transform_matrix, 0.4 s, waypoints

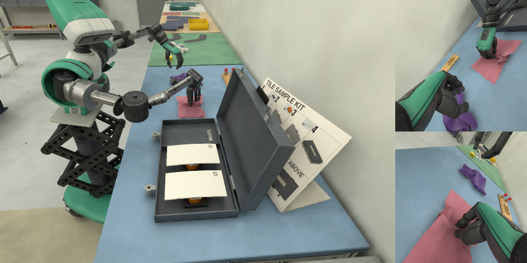R 565 9 16, 0 1 -100, -1 100 1, 1, tips 15 34 125, 22 50 125, 6 50 125, -13 49 122, -28 49 109. L 480 225 148, 0 0 -100, -94 35 0, 28, tips 15 -25 124, 21 -69 125, 4 -68 125, -12 -69 122, -27 -71 109. Base. Camera 516 -1112 627, 6 81 -58, 100 -8 0
right matrix: -1.000 -0.011 0.000 0.565 -0.011 1.000 0.009 0.009 0.000 0.009 -1.000 0.016; gripper: 0.001; thumb: 0.015 0.034 0.125; index: 0.022 0.050 0.125; middle: 0.006 0.050 0.125; ring: -0.013 0.049 0.122; little: -0.028 0.049 0.109
left matrix: -0.351 -0.936 -0.001 0.480 -0.936 0.351 0.002 0.225 -0.001 0.001 -1.000 0.148; gripper: 0.028; thumb: 0.015 -0.025 0.124; index: 0.021 -0.069 0.125; middle: 0.004 -0.068 0.125; ring: -0.012 -0.069 0.122; little: -0.027 -0.071 0.109
base: 0.000 0.000 0.000

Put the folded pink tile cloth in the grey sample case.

right matrix: -1.000 -0.012 -0.003 0.563 -0.012 1.000 0.008 0.010 0.002 0.008 -1.000 0.038; gripper: 0.000; thumb: 0.020 0.073 0.106; index: 0.018 0.029 0.116; middle: 0.005 0.041 0.120; ring: -0.012 0.048 0.122
left matrix: -0.349 -0.937 -0.001 0.480 -0.937 0.349 0.001 0.225 -0.001 0.001 -1.000 0.147; gripper: 0.029; little: -0.028 -0.071 0.109
